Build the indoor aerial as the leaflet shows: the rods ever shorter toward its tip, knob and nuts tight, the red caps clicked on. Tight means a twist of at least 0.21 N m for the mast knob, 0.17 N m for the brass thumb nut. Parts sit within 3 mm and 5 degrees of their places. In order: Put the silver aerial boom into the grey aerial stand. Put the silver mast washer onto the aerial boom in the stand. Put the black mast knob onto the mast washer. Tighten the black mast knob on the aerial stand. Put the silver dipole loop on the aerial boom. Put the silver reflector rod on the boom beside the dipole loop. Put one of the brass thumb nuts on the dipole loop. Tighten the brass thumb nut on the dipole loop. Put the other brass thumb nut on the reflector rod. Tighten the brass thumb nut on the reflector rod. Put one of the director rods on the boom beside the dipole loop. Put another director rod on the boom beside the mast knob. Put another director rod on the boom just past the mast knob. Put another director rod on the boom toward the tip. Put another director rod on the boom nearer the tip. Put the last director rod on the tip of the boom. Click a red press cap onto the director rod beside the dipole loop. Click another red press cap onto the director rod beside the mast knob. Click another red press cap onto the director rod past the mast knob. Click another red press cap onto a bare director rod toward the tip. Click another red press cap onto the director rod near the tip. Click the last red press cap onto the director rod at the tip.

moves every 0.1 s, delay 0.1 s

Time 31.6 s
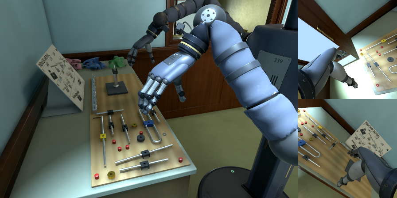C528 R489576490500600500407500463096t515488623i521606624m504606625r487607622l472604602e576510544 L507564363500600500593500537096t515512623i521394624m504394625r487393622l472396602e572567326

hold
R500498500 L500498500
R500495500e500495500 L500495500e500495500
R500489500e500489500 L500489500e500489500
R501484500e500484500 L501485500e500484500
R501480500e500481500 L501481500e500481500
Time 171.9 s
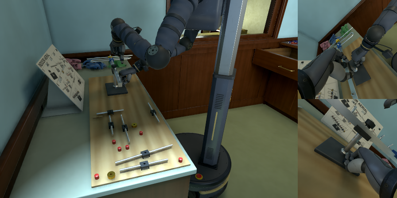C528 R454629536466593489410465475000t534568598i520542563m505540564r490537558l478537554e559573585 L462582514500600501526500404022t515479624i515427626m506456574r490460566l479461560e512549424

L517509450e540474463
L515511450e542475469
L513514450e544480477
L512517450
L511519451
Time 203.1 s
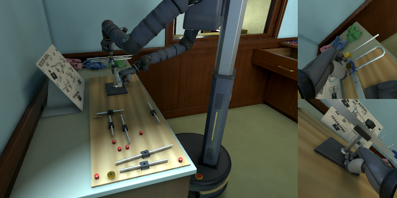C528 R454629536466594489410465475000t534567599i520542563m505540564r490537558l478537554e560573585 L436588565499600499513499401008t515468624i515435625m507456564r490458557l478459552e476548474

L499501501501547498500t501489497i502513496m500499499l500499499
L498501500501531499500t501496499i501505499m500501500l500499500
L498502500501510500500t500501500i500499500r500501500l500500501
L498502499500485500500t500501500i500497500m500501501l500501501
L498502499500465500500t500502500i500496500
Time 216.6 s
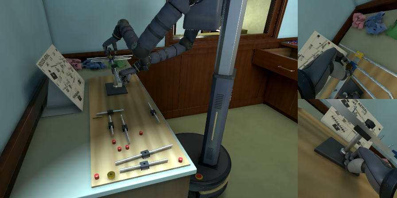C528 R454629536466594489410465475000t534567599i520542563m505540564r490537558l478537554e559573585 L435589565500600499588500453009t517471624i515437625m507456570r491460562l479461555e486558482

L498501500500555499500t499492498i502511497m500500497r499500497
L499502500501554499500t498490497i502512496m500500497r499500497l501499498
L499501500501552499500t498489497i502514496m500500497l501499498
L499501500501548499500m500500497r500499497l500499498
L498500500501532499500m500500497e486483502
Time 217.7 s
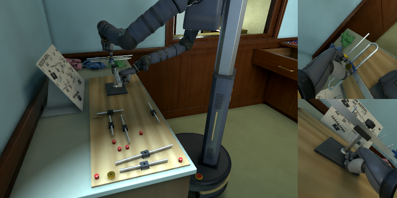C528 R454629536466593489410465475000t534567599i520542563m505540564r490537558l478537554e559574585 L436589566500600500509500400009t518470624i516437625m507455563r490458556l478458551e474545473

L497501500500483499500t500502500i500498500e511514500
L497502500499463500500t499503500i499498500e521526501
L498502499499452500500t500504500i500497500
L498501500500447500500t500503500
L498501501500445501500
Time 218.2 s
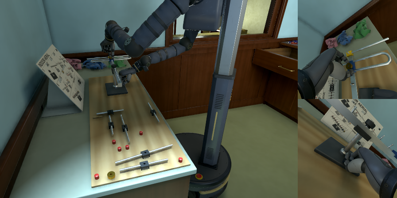C528 R454629536466593489410465475000t534567599i520542563m505540564r490537558l478537554e559574585 L436589565501600500569500427015t518475624i516432625m507456564r490459557l478459552e483556475

L498501501499445501500t497500501i499500500m500500503r500500502l501500502
L498501501499445500500t497496501i499505500m499500510r500500509l501502508
L498502501499445500500
L498501501499460500500t499494500i500505500l500501505
L499500501499482501500t500495499i501505499m500500502r500500501
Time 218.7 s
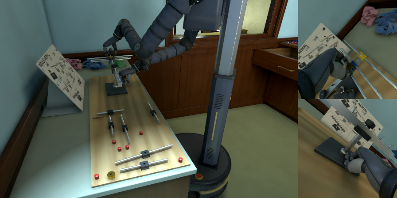C528 R454629536466593489410464475000t534567599i520542563m505540564r490537558l478537554e559574585 L435589565500600501599499514011t515472625i515435626m506456573r490459566l479461560e492561497

Lt502489497i502511497m500500498r500500498l500499498
Lt503484495i503516495m500500497r500500497l501500497
L498501501500514499500t502486496i502514496m500500497r500500497l501499497
L498501501500537499500t502485496i502516495m500500497r500500497l501499497
L498501500500551500500t503484496m500500497r500500497e485495454
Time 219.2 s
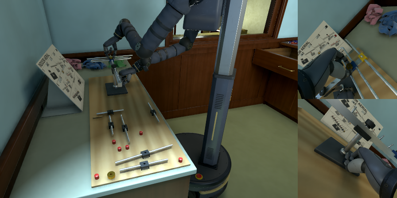C528 R454629536466593489410464475000t534567599i520542563m505540564r490537558l478537554e559574585 L435589566500600500600500492008t516470625i516437626m506456570r490459562l479460556e491561491

L498501500500554500500t501484495m500500497r500500497l500500498
L498501500500555499500t497486496i502514496m500500497r500500497l500500498
L499501501501555499500t493488496i502513496m500500497l500500498
L499501500502540499500t490490497i502513496m500500497r500499497l500499498
L496500497501518499500t491493498i502510497m500500497l500499498
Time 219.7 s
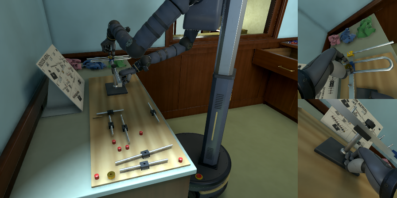C528 R454629536466593489410464475000t534567599i520542563m505540564r490537558l478537554e559574585 L436589566500600500552500415006t521467624i515437626m506456565r490459558l479460553e481553474

Lt491495498i502509497m500499498
L495501498r499499499l500499499
L498501500t491496499i501508498r499498499
L498501499r499499500
Lm500500501l500500501
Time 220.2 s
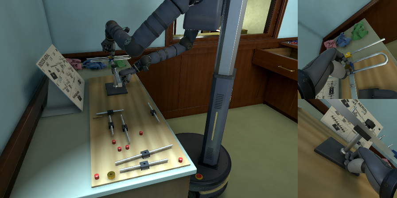C528 R454629536466593489410464475000t534567599i520542563m505540564r490537558l478537554e559574585 L437589567500600500548500412005t518467624i516439625m506455563r490457556l478458551e481553474

hold
hold
L493501496t497498499i501504499
L492500495t499500500i500501500m500500499
R502516503 L492494495t500501500i500499500
L493489496500496500500t498503500i499498500
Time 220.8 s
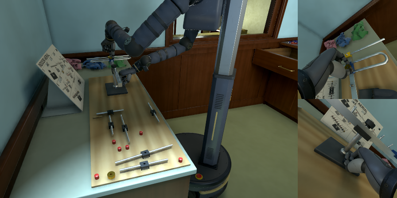C528 R454629536466593489410464475000t534567599i520542563m505540564r490537558l478537554e559574585 L436588566500600500548500412008t519469625i516436626m506455563r489458557l478458552e480553473

L494492497500479500500t499503499i500498499
L498499500499462500500t499508500i500493500m500500502r500500502l500501501
Rt499490507 L499501501499454500500t498507500i499493500m500503504l501502503
R502515504 L498501501500454500500m500502507r500502506l500500503
L498502502500471500500m500501507l501501505
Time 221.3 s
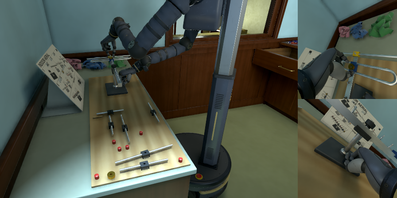C528 R454629536466593489410465475000t534567598i520542563m505540564r490537558l478537554e559574585 L435585565500600501593500464018t516477624i515429625m506458569r490459561l478459555e486558482

Lt499501500m500499506r500500503
Lm500500502r500500502
L498501500500499500500m500499502r500500502l500500502
Rt499491508
Lr500500502
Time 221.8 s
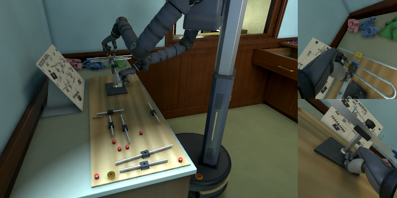C528 R454629536466593489410465475000t534567598i520542563m505540564r490537558l478537554e559574585 L435585566500600500595500468020t516477624i515429625m506457573r490459565l478460559e487559485

L499501499l501501501
Lt499504501i501495501m500500505
Lt499514502i502486502m499498520
Lt500525501i505475501m498478542
Lt501526499i506476499m500448545
Lt500521497i506481497m501446529
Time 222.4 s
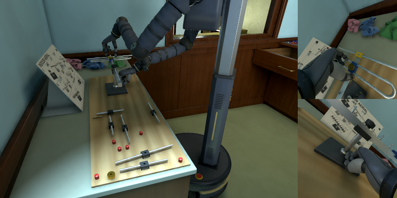C528 R454629536466594489410465475000t534567598i520542563m505540564r490537558l478537554e559574585 L436585565500600500595500468054t515496626i518408627m505446608r490459566l479461560e487559485

Li504490497m502460508
Lm501481499
Lm500492499
Rt498492507
hold
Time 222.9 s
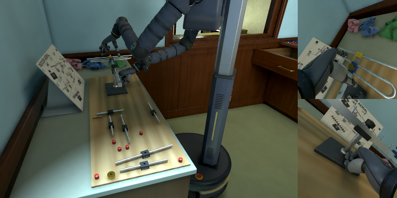C528 R454629536466594489410465475000t534567598i520542563m505540564r490537558l478537554e559574585 L436585565500600500595500468096t515512623i523398626m506394625r490459566l479461560e487559484

Lt500498500i501498499m500501500
L498504500t500486501i501507500m500510500
L498508501t500484501i500509499m500513500
L498510501t500485501i500508499m500512500
L498509501t500487500i500509499m500512500
L498507500500501500500t500486500i500512500m500512500
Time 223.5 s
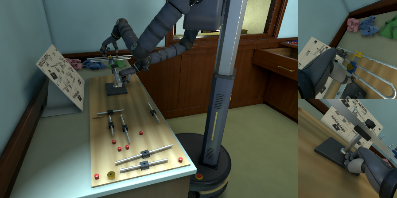C528 R454629536466594489410465475000t534567598i520542563m505540564r490537558l478537554e559574585 L435588566500600500595500468068t515493624i524410625m506409625r490459566l479461560e488560485

Lt500487500i500512500m500512500
Lt500489500i500512500m500512500
Lt500491500i500512500m500512500
Lt500491500i500512500m500512500
Lt500491500i500512500m500512500
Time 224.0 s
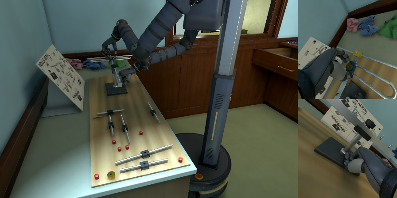C528 R454629536466594489410465475000t534567598i520542563m505540564r490537558l478537554e559574585 L435589566500600500594500467031t515475624i524430625m506429625r490459566l479461560e488560484

Lt500490500i500511500m500512500
Lt500496499i500503499m500502499r500500499l500500499
Lt501487496i499505498m500504498r500500497l500500498
Lt502478491i498509496m500508495l501500497
Lt503475490i498511496m500511495r500500497
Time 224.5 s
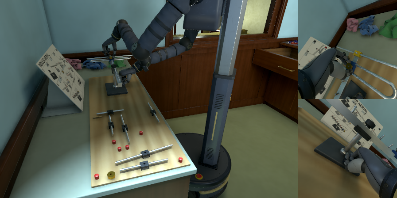C528 R454629536466594489410465475000t534568598i520542563m505540564r490537558l478537554e559574585 L436589565500600500594500467016t515468624i524437625m506437624r490460563l479461558e488560484

Lt503475490i498512496r500500497l501499497
Lt503474490i498513496m499512495
Lr500500497l500500498
L498501500500506499500t502474489l500500498
L498501500500516499500m500510495r500499497l500500498
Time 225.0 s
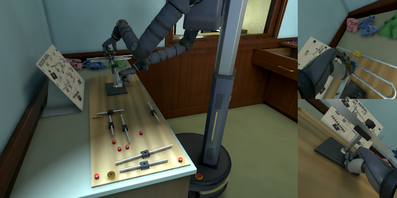C528 R454629536466593489410465475000t534568598i520542563m505540564r490537558l478537554e559574585 L436589566500600500593500463015t516468624i524438625m505438624r490460560l479461554e488560483

L497501500500521500500
L498501501500523500500i498513495r500499498l500499498
Rt499492507 L498501501500523500500
L497501501500523499500
L498500501500523499500t496475490m500509497r500499499l500499499
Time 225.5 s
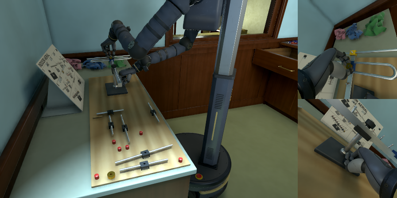C528 R454629536466594489410465475000t534568598i520542563m505540564r490537558l478537554e559574585 L435589565500600499567499426014t522468623i524437625m505439623r490459557l478459552e483556476

L498501501501523500500t494475489m500507497
L498501500501523500500t492475490m500508497r500499499l500499499
L497500500500523499500
L497501500500523499500
R502515503502500499500 L498501501501523499500t491476489
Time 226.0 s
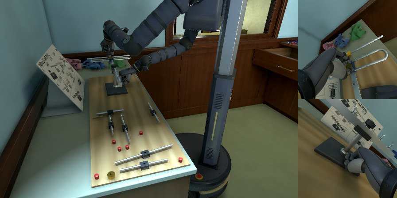C528 R454629536466594489410465475000t534568598i520542563m505540564r490537558l478537554e559574585 L435589565500600500530500404014t519467623i524437625m505440623r490458556l478458551e478550473

L498501501500517499500
L499501501500508500500
Lt492476489m501507497
hold
Lt494477491
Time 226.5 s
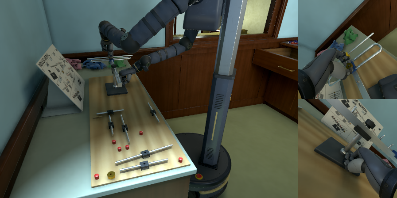C528 R454629536466593488410464474000t534568598i520542563m505540564r490537558l478537554e559574585 L435589565499600500519500402014t519467623i524437625m505440624r490458556l478458551e477549473

L499501502500501499500t496489496i499506498m501503498
Lt501500500i500499500m499500500
Lt500501500i500498500m500498500
Lt500502500i500497500m500497500
L499501500499488500500t499502500i500496500m500496500
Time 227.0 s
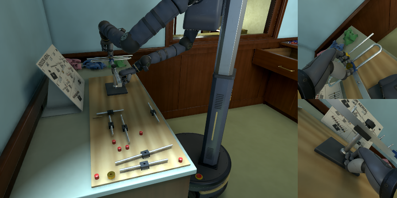C528 R454629536466593488410464474000t534568598i520542563m505540564r490537558l478537554e559573585 L435589566500600500518500402020t520471624i524435625m505437624r490458556l478458551e477549474

L499502500499469500500t498506500i500495500m500493501r500501502l500501502
L499502500500458500500t497507500i500496500m501493501r500501504l500501503
L498502500500454500500t497505500r500503505l501502506
L497502500500454500500t497502501i500498501r500501506l501501504
L498502500500454500500m501499501l500500503
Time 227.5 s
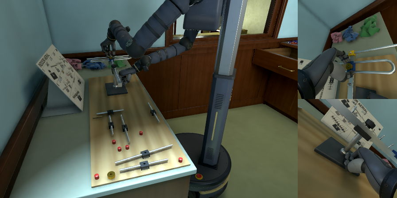C528 R454629536466593488410464474000t534568598i520542563m505540564r490537558l478537554e559573585 L435589566501600500584500446033t516478624i524429625m506430625r490460563l478460556e484557478

L498501500500465500500r500499503l500500502
L498501500499484501500r500500502
Lr500500502
Rt498492508 Ll501500501
hold
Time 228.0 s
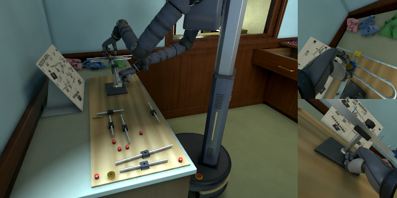C528 R454629536466593488410464474000t534568599i520542563m505540564r490537558l478537554e559574585 L435589566499600500594500467034t515478625i524429626m506429626r490460566l479460559e488559484

L499501500500500499500
L499501499t500498500i500503500m500501500l500501501
Lt500490500i500511500m500510500
L498502499t500495499i499503499m500502499
Lt501485496i499508498m500508497r500500498l500499498
Lt500496500i500502500m500505500r499500500l500499500
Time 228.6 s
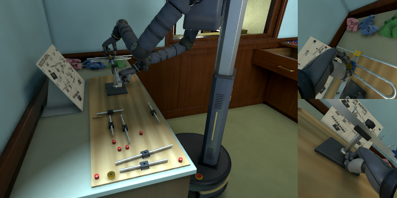C528 R454629536466593488410464474000t534568599i520542563m505540564r490537558l478537554e559574585 L436589565500600500594500467021t515471624i524434625m506434625r490460566l479461560e488560484

Lt500503501i500499500m500503501
Rt499491507 Lt500494498i499504499m500501499r499500500l501500500
L499502500500506499500t502480493i498510497m500506496r500500497l500500498
L499502500500516499500m500507496l501500497
Rt499491508 L498501500500521500500t501483494i499510497r501500497
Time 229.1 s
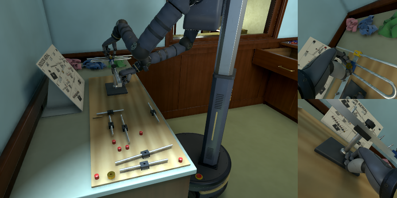C528 R454629536466593488410464474000t534568599i520542563m505540564r490537558l478537554e559574585 L436589565501600500592499460016t516467623i524436625m506436624r490460564l478460558e487559481

L498501500500523500500t500480493i498512496m499510496r500500497l501499498
L498501501500523499500t499478492i498514496m499511496l500500498e489490484
L498501501501523499500t498475490i498515495m500513495r500500497l500500498
L498501500501523499500t498474489i498515495l500500498
L498501500501523500500t496474489r500499497l500499498
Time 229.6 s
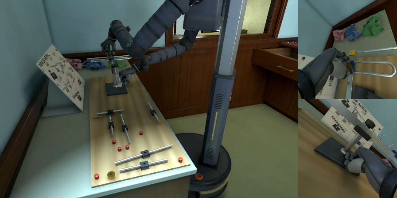C528 R454629536466593488410464474000t534568599i520542563m505540564r490537558l478537554e559574585 L436589565500600500567499425015t520467624i524436625m505438624r490460560l479460554e481554474

L498501500500523500500t494474489m500511496l500499498
Rt499490508 L499501500500523499500
Rt499489509 L498501499501517499500t491475489m500511495r500499498l500499498
hold
Rt498490508 L498501500500502500500
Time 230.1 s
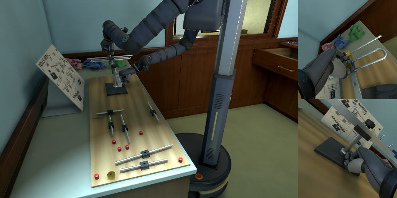C528 R454629536466593488410464474000t534567599i520542563m505540564r490537558l478537554e559574585 L436589565501600500536500407012t523465623i523438625m505438625r490459557l478458551e478550472

L498501500t488476489m501512494r500498499
Lt490477490i498512496m501512495r500499500
Lt495489496i499506498m501506498
Lt501500500i500500499m499500500r500501500
Lt500501500i500499500m500498500r500501500
Lt499502500i500498500m500497500
L498498500t499503500i500497500m500496500
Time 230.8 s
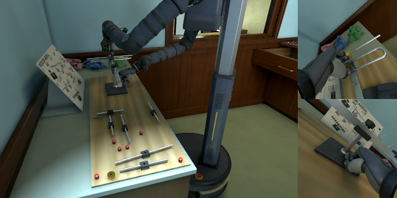C528 R454629536466593488410464474000t534567599i520542563m505540564r490537558l478537554e559574585 L436589565500600500535500406017t524468624i524436625m505435625r490458556l478458551e478550472

L498494500t496509500i500493500m500493500r500501502l500501502
L498489500t494509500m501493500r500501503l500501503
L498486499t493507500m501496500r500501507l501502506
L498486500m501499500r500501506l500501504
L498488500l500500503
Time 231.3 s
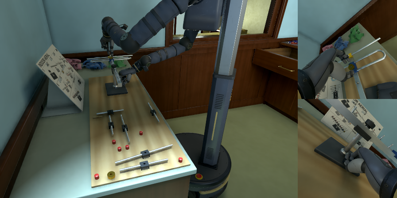C528 R454629536466593488410464474000t534567599i520542563m505540564r490537558l478537554e559574585 L436582565500600500535500406034t517477624i524429625m506428625r490460562l478460556e476548472

L498493500t498500501r500500502l500500502
Lr500500502l501501503
Rt499489507 L498501500
Lr500500502
hold
Rt499490508
hold
L498501501
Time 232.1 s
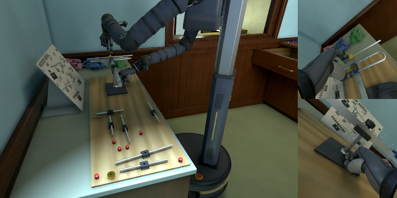C528 R454629536466593488410464474000t534567598i520542563m505540564r490537558l478537554e559574585 L436580565500600500535500406034t515477625i524429625m506428625r490460566l479461560e476547472

Rt499491508
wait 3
Lt500505501i499494502m500505498
Lt500516501i497482502m499520485
Lt500526500i496474500m499525469
Lt500528498i494477498m501519460
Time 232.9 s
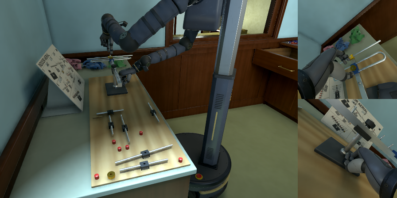C528 R454629536466593488410464474000t534567598i520542563m505540564r490537558l478537554e559574585 L436580565500600500535500406043t515487626i522416627m505443615r490460566l479461560e476547472

Rt499492507 Lt500520497i494483496m501507470
Lm501501484
Lm500501492
hold
hold
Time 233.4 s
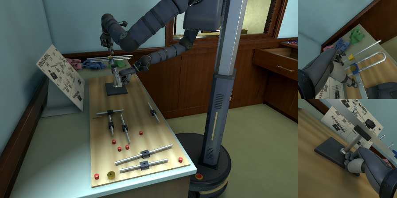C528 R454629536466593488410464474000t534567598i520542563m505540564r490537558l478537554e559574585 L436580565500600500535500406072t515512623i515394623m506456576r490460566l479461560e476547472

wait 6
Rt499492507
hold
hold
hold
Rt499493507
hold
hold
L499492496500499500500t500492501i500508502
Rt499492507 L501485489500497500500t500483501i500519502
L505492474500491499500t500484501
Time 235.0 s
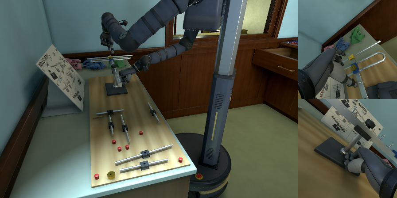C528 R454629536466593488410464474000t534568598i520542563m505540564r490537558l478537554e559574585 L436576563500600500537500407059t515504624i515403625m506456575r490460566l479461560e475546470

L509505459499485499500t500487500i500513500
L511510453500482500500t500486500i500512500
L511510453500482500500t500486500i500512500
L511511453500482499500t500495500i500504500m500500499r500500499
L511511453499482499500t501486498i501513498m500500497r500500498l500500498
